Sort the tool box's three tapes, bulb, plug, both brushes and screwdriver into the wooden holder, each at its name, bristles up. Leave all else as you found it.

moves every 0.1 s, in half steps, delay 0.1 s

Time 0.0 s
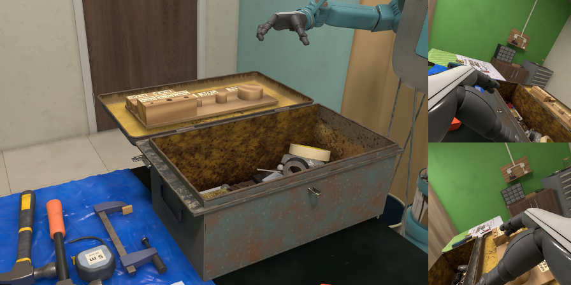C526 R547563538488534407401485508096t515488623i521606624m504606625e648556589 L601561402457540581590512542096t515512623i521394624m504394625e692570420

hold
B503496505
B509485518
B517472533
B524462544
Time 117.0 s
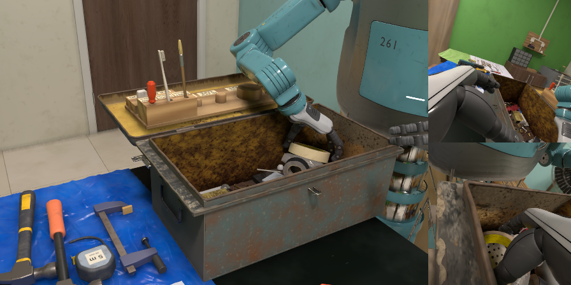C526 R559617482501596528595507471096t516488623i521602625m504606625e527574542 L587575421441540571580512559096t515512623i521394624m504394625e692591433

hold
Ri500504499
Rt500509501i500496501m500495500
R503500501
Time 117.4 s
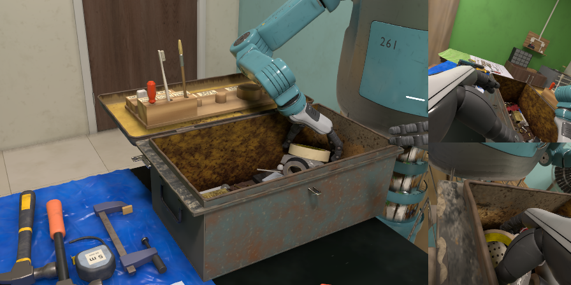C526 R559618482501596528595507471096t516488623i521606624m504606625e527574542 L587575421441540571580512559096t515512623i521394624m504394625e692591433

R503502501t499508501i500491501m500495500
Rt499501501i500497501m500495500
Rt500508501i500496501m500499500
Rt501516502i500493502m500499500
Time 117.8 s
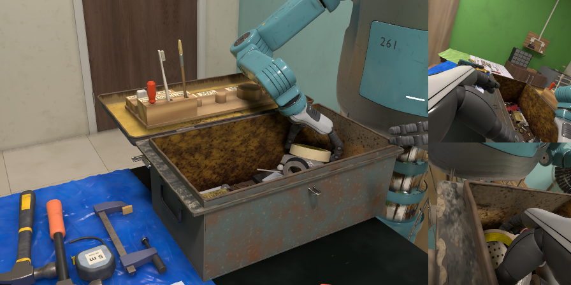C526 R560618482501596528595507471095t515492624i521602625m504601625e527574542 L587575421441540571580512559096t515512623i521394624m504394625e692591433

R500500500t501522502i499488503m500496501
Ri499487503m500494501
Ri499486503
hold
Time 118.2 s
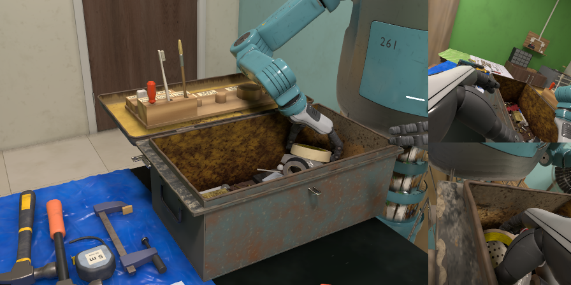C526 R560618482501596528595507471091t516496624i521603625m504601626e527574542 L587575421441539571580512559096t515512623i521394624m504394625e692591433

hold
hold
R500494500
R500488500
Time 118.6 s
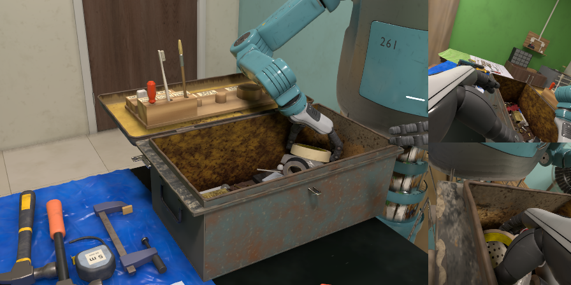C526 R560618482501596528595507471091t516496624i521602625m504601626e527574542 L587575421441539571580512559096t515512623i521394624m504394625e692591433

R500482500
R500480500
R499474498
R499472498
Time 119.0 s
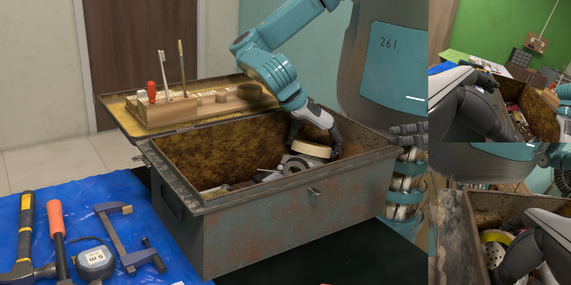C526 R560614482501596528595507471091t516496624i521602625m504601626e526573542 L587575421441539571580512559096t515512623i521394624m504394625e692591433

R500472500
R501476502
R500484500
R499492498
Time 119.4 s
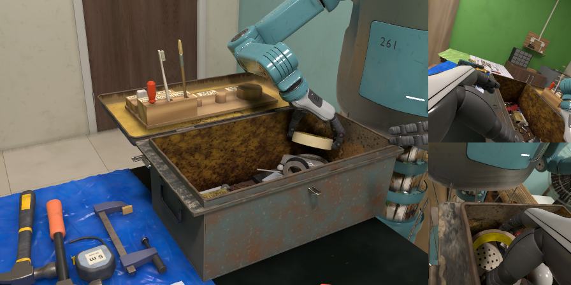C526 R560609482501596528595507471091t516496624i521602625m504601626e525571541 L587575421441539571580512559096t515512623i521394624m504394625e692591433

hold
hold
hold
R499484498501500497500
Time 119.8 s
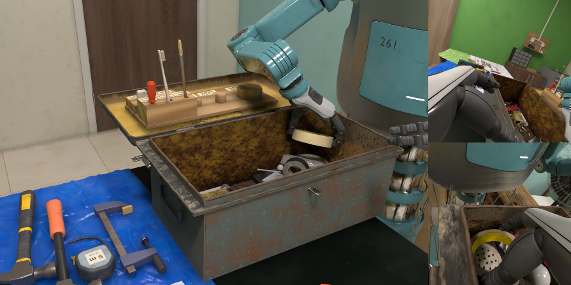C526 R559608482501596528595507471091t516496624i521602625m504601626e524571541 L587575421441539571580512559096t515512623i521394624m504394625e692591433

R495466493501502494500
R493450486500506490500
R489442481500510486500
R484432477500514483500
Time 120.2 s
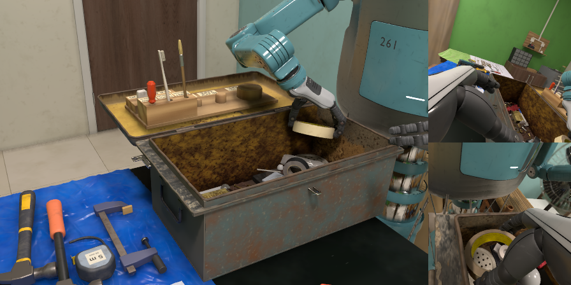C526 R559600480507596528595502468091t516496624i521602625m504601626e523569539 L587575421441539571580512559096t515512623i521394624m504394625e692591433

R478424479499516481500
R463420496499514481500
R449424518500514486500e476464529
R440440543500512493500
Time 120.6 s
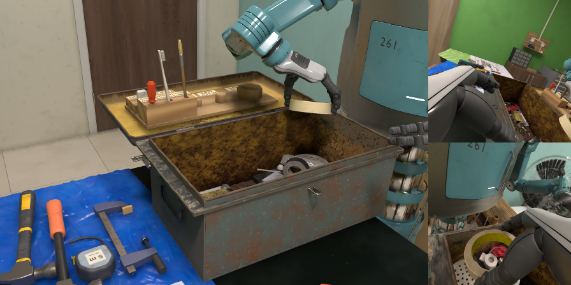C526 R553583477523594525590489458091t515496624i521602625m504601626e520565538 L587575421441539571580512559096t515512623i521394624m504394625e692591433

R436458563499508498500
R438476576501506502500e480460581
R440486579506508501500e485458585
R446496581511510498500e497470580
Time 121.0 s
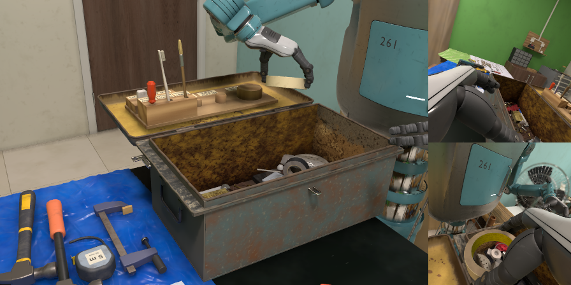C526 R540575491526594524587488452091t515496624i521602625m504601626e516557552 L587575421441539571580512559096t515512623i521394624m504394625e692591434

R455506579514512495500
R464512575516514491500
R468516570518516490500
R474518564518516490500
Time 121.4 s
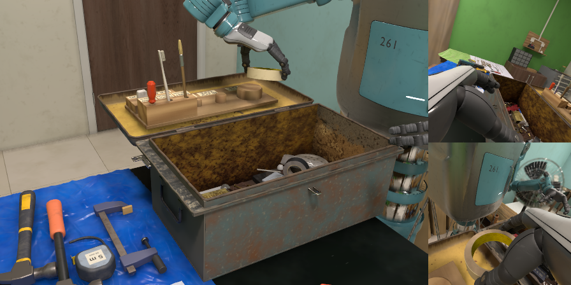C526 R532576506532590529582489444091t515496624i521602625m504601626e517551568 L587575421441539571580512559096t515512623i521394624m504394625e692591434

R477520559516514491500
R480520552516514491500
R482518548514512493500
R483518543512510492500
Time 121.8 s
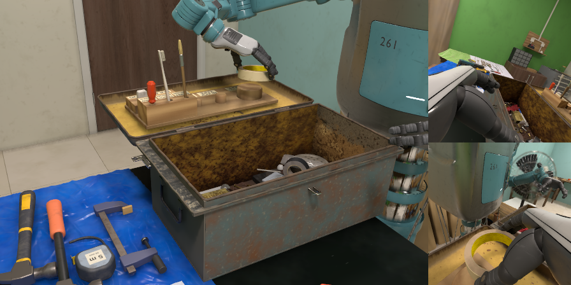C526 R527580521543583535573491433091t515496624i521602625m504601626e520549579 L587575421441539571580512559096t515512623i521394624m504394625e692591434

R486520536510510493500
R490522528509508496500
R494522519506504498500
R497520509
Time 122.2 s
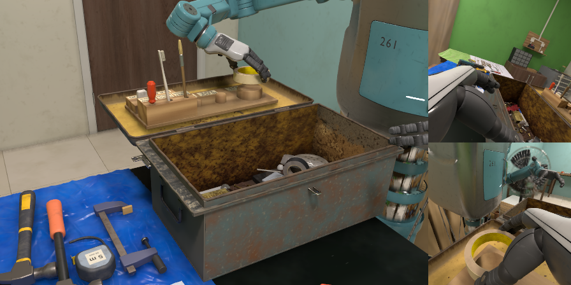C526 R524585529549579538569493428091t515496624i521602625m504601626e522548583 L587575421441540571580512559096t515512623i521394624m504394625e692591434

R499518503
R500512500
hold
hold
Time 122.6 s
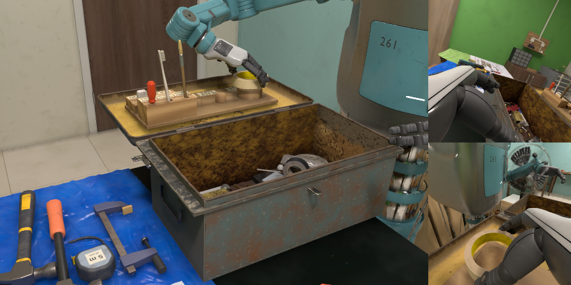C526 R524588529549578538568493427091t515496624i521602625m504601626e522549584 L587575421441540571580512559096t515512623i521394624m504394625e692591434

hold
R499506498
R499512498
R500516500
R501516502
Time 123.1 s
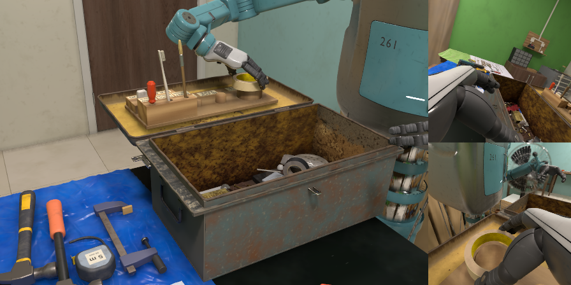C526 R524589529549578538569493428091t515496624i521602625m504601626e522549583 L587575421441540571580512559096t515512623i521394624m504394625e692591434

R500518500
R500520500
R500520500501500502500
R500518500
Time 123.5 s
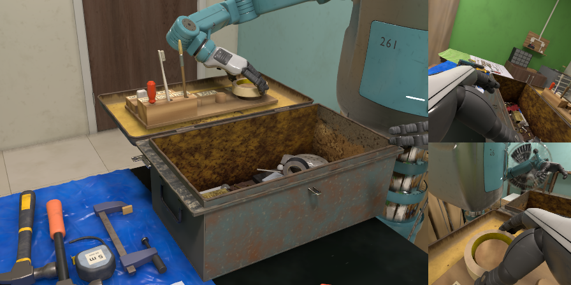C526 R524594529549578538569493428091t515496624i521602625m504601626e522551583 L587575421441540571580512559096t515512623i521394624m504394625e692591434

R500514500
R500510500
hold
hold
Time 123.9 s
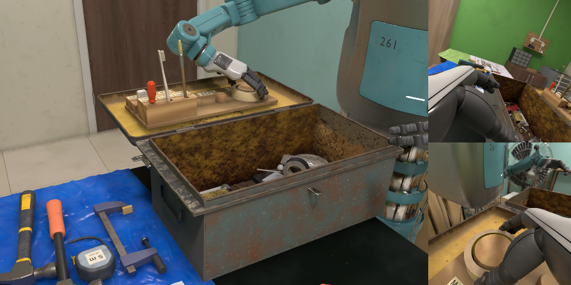C526 R524596529548578539569494427092t515495624i521602625m503601626e523552582 L587575421441540571580512559096t515512623i521394624m504394625e692591434

hold
Rt500510501i499494501m501497500
Rt500501500i500499500m500499500
Rt500499500i500501500m500501500
Rt500499500i500501500m500501500
Rt500499501i500501500m500502500
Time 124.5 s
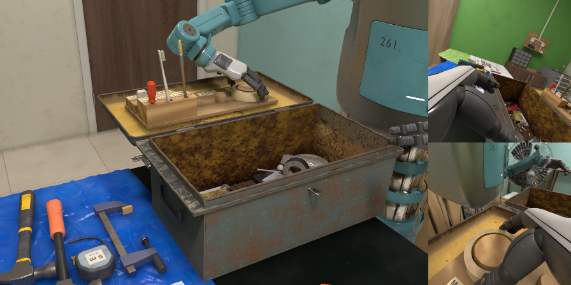C526 R524596529548579539569494427096t515493624i521604624m503602626e523552582 L587575421441540571580512559096t515512623i521394624m504394625e692591434

Rt500499500i500502499m500503500
Rt501498500m500502500
hold
Rt500497499
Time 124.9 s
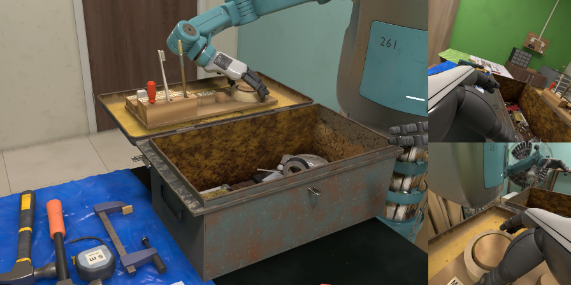C526 R524596529548579539569494427096t515490624i521606624m503605626e523552582 L587575421441540571580512559096t515512623i521394624m504394625e692591434

Ri500499501
hold
Rm501501500
hold
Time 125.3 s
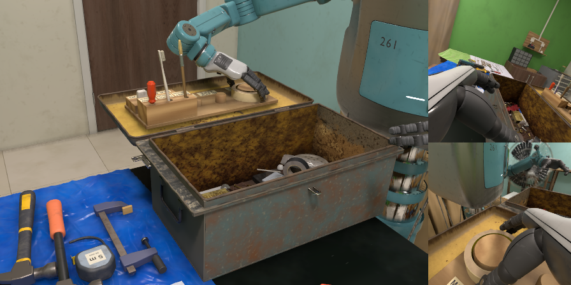C526 R524596529548579539569494427096t515488623i521606624m504605626e523552582 L587575421441539571580512559096t515512623i521394624m504394625e692591434

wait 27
R499498498
R497482492
R496462483
R506450467499498503500
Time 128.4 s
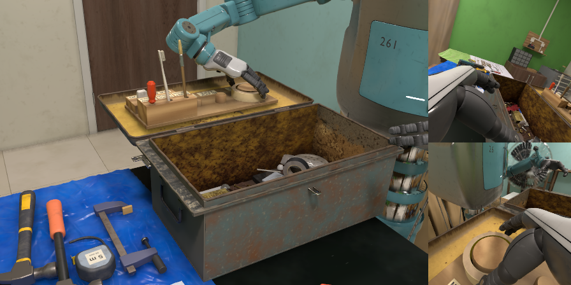C526 R524594528548579539569494427096t515488623i521605624m504606626e522552582 L587575421441540571580512559096t515512623i521394624m504394625e692591434

R517450457499494506500e486490480
R514470471
R505490489
hold
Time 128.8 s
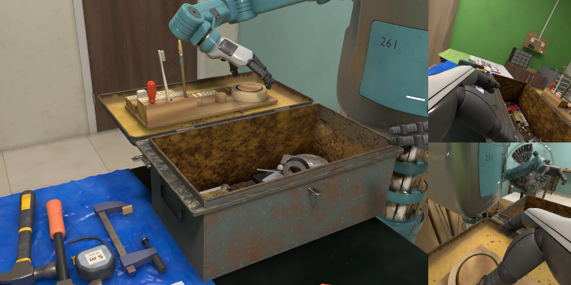C526 R526586522545580540571496429096t515488623i521605624m504606626e520550578 L587575421441539571580512559096t515512623i521394624m504394625e692591434

hold
hold
hold
Ri498500500m500490500
Ri496500499m500463491
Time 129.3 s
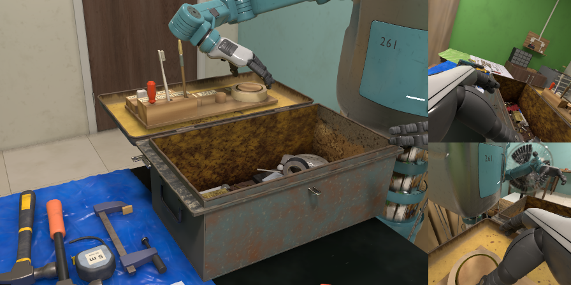C526 R526586522545580540571495429096t515488623i521605624m504605626e520550578 L587575421441539571580512559096t515512623i521394624m504394625e692591434

Ri495500499m501445468
Rm502453453
Ri498503499m502477460
hold
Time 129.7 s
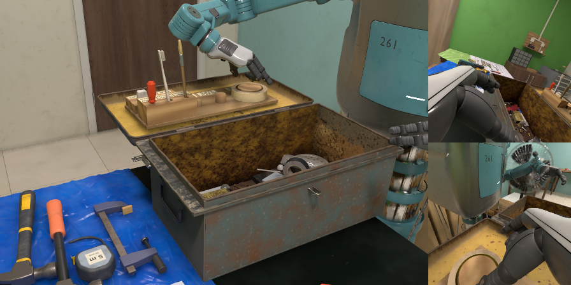C526 R526586522545580540571495429071t515488623i516602625m506546587e520550578 L587575421441539571580512559096t515512623i521394624m504394625e692591434

hold
hold
hold
R508492487499498503500t500510502i500495502
R515482473499496506500t500516502i500490502
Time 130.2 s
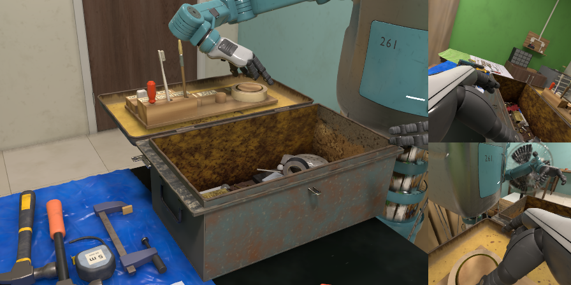C526 R526586522545580540571495429072t515488623i516605624m506544575e520550578 L587575421441539571580512559096t515512623i521394624m504394625e692591434

R522474461500494507500t500516501i500489501
R526470453500494510500t500511500i500488500
R538466438498492511500t500510500i500490500
R547462424499490513500t500512500i500489500
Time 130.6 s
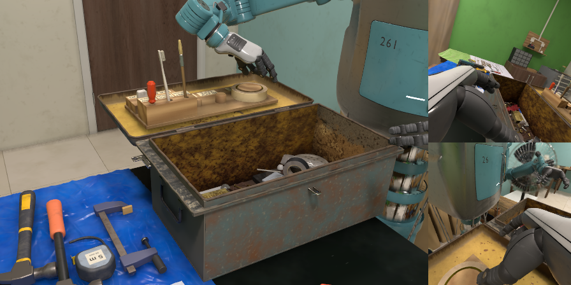C526 R530581514539582541573499432048t515505625i516592626m506544575e518551573 L587575421441540571580512559096t515512623i521394624m504394625e692591434

R556468418500492517500t500513500i500489500
R561478419500496517500t500510500i500489500
R565490422500498517500t500509500i500488500
R568502422500500517500t500509500i500488500
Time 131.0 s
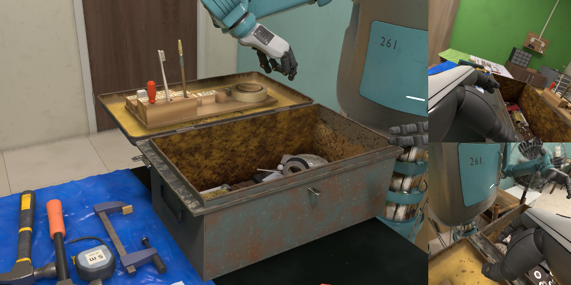C526 R541574497526586543577508437027t515519625i516578626m506544575e514553557 L587575421441540571580512559096t515512623i521394624m504394625e692591434

R571510423498504518500t500503500i500494500
R570516425498506518500t500508498i500491498m500500499e507502422
R571524430498506518500t500502500i500497500m500500499
R569532434495506518500t500503499i500496499
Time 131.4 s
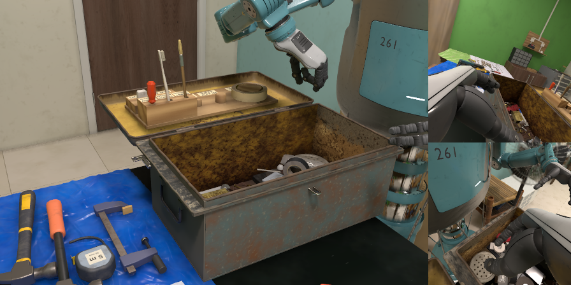C526 R555576480515589543574519436014t515527624i516567625m506544574e515554538 L587575421441540571580512559096t515512623i521394624m504394625e692591434

R560548442489506515500t501514496i502486496m500500498
R547564456481506511500t500499500i499500500m500500501
R529576478476504504500t501508498i501493498m500500499
R514578495474504501500t499494502i498507502m500500502
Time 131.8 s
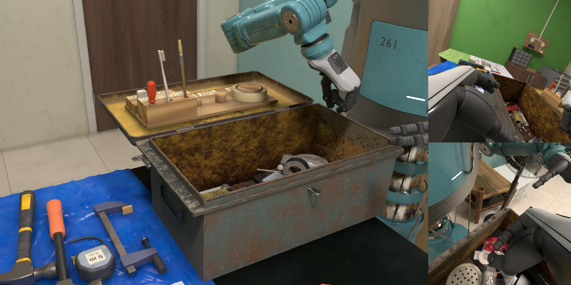C526 R567586467506593537569523431000t516536622i517557623m506544573e519558527 L587575421441540571580512559096t515512623i521394624m504394625e692591433

R502574506473502499500t500503500i500497500m500500499
R498566511474500498500t499495502i499506502m500500501
R495558511479500497500
R497550509484502499500
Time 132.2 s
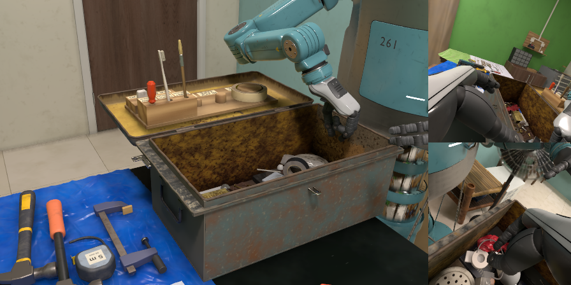C526 R569602467507598519568509427003t515534624i516559625m506544573e522567538 L587575421441540571580512559096t515512623i521394624m504394625e692591434

R496540508487502499500
R497530507489500498500
R499516503
R500506500497500499500
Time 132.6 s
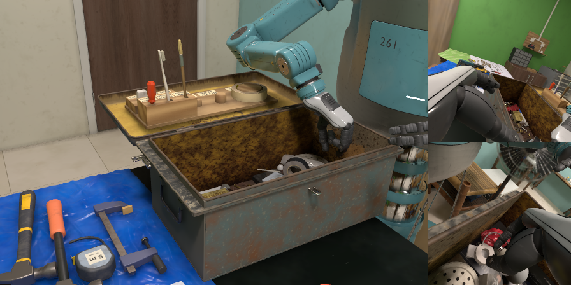C526 R568611468508599508567501426008t515531625i516563626m506544574e524571547 L587575421441540571580512559096t515512623i521394624m504394625e692591434

R500502500
hold
hold
R500514500
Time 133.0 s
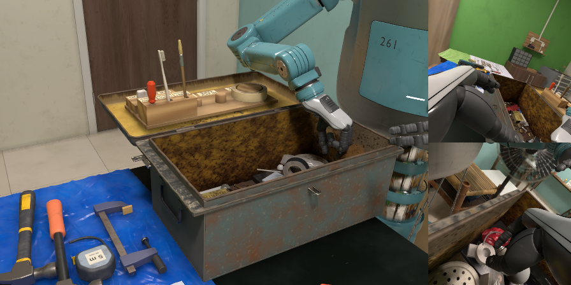C526 R568611468508599507568500426008t515530625i516563626m506544574e525572548 L587575421441540571580512559096t515512623i521394624m504394625e692591434

R498526501
R499530503
R499528503
R500524500
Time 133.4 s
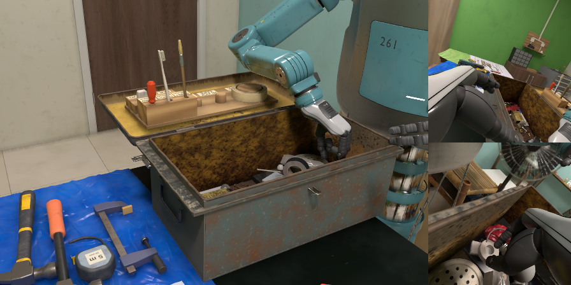C526 R568616468508599507568500426008t515530625i516563626m506544574e526573549 L587575421441540571580512559096t515512623i521394624m504394625e692591434

R500522500
R500518500
R500516500
R500514500
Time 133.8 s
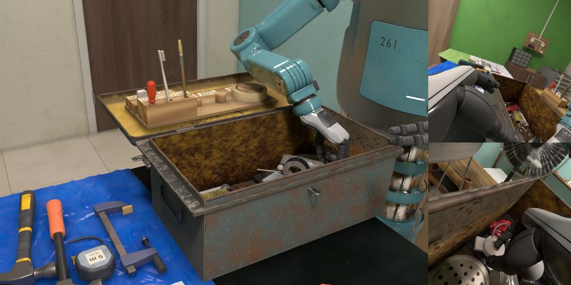C526 R568621468508599507568500426008t515530625i516563626m506544574e527574550 L587575421441540571580512559096t515512623i521394624m504394625e692591434

R501510502
R501506502
hold
hold
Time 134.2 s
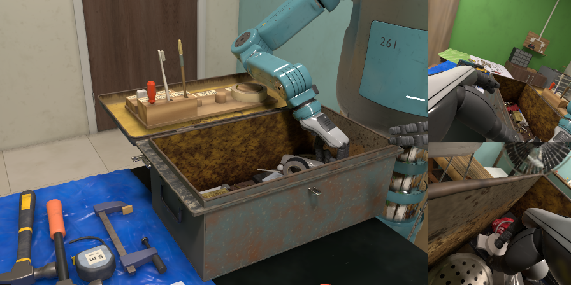C526 R568623469508599507568500426008t515530625i516563626m506544574e528575550 L587575421441540571580512559096t515512623i521394624m504394625e692591434

hold
R499500498t500506500i500495500
hold
Rt500506500i500494500
hold
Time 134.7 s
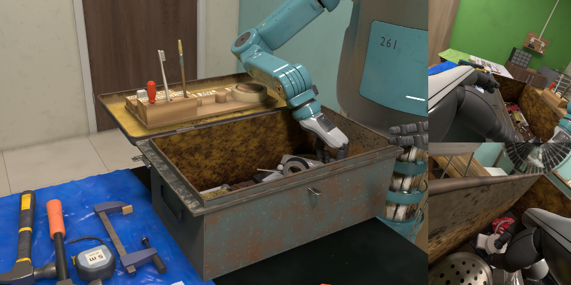C526 R568623468508599507568500426002t515535625i515560626m506544574e528575550 L587575421441540571580512559096t515512623i521394624m504394625e692591434

Rt501504498i501495498
Rt501508497i501492497m500500497
R500500500t501511496i502489496
Ri502490497m500500497
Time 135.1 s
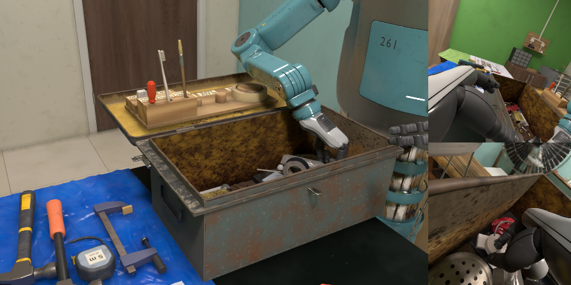C526 R568623468508599507567500426001t515535624i516558625m506544573e528575550 L587575421441539571580512559096t515512623i521394624m504394625e692591434

Rt501511497m500500497
Rm500500497
Rm500500497
hold
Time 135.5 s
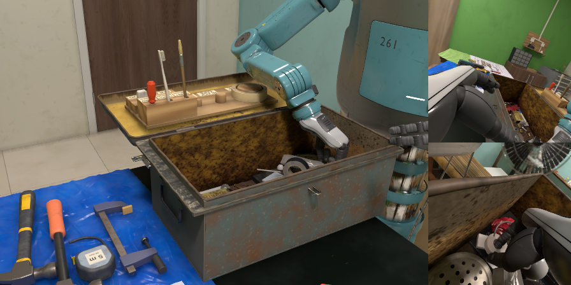C526 R568623468508599507567500426000t515536624i516558626m506544568e528575550 L587575421441539571580512559096t515512623i521394624m504394625e692591434

Rm500500497
R499498503
R498496508
R496496515m500500497
R494496519
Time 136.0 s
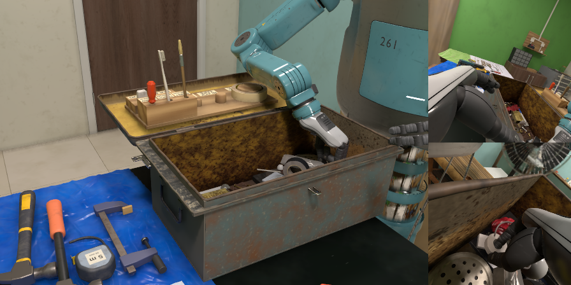C526 R568622469508599507567500426000t515536624i516559626m506544566e527575551 L587575421441539571580512559096t515512623i521394624m504394625e692591434

R491496523
R489496527
R491488526
R492474517
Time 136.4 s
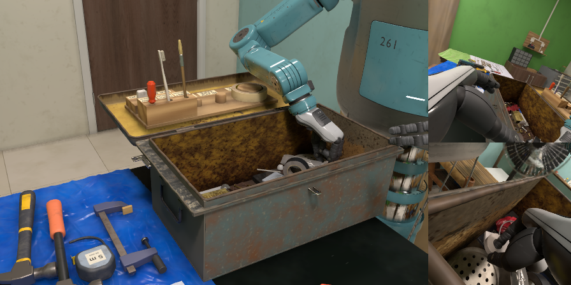C526 R566622474508599507567500426000t515536624i516559626m507544563e527573556 L587575421441539571580512559096t515512623i521394624m504394625e692591434

R496462508
R498456497
R497460492
R497466492
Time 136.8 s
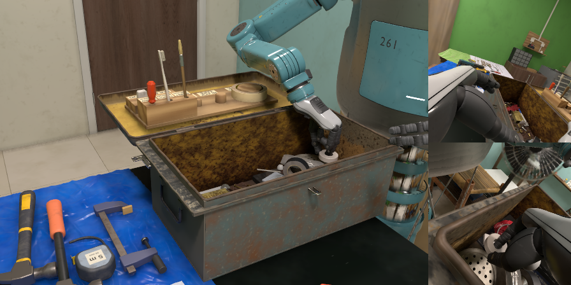C526 R565614476508599507567500426000t515536624i516559626m507544563e524570557 L587575421441539571580512559096t515512623i521394624m504394625e692591434

R498476497
R499488498
hold
hold
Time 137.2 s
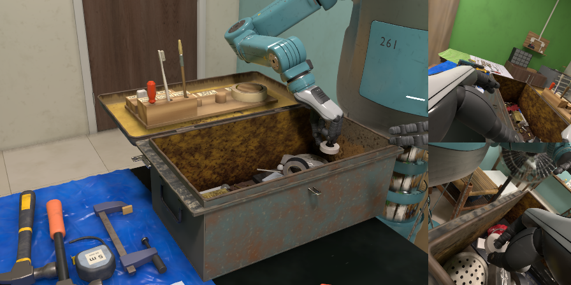C526 R565609475508599507567500426000t515536624i516559626m507544563e523569556 L587575421441539571580512559096t515512623i521394624m504394625e692591434

hold
R494484502
R485466503500502500500
R470454506500504500500
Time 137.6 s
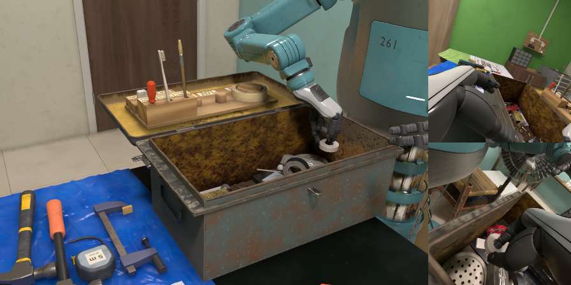C526 R564607475508599507567500426000t515536624i516559626m507544563e523568556 L587575421441539571580512559096t515512623i521394624m504394625e692591434

R456450511499506498500
R445442516501506497500
R436438520501506497500
R422442527502506496500t502510497m500501499
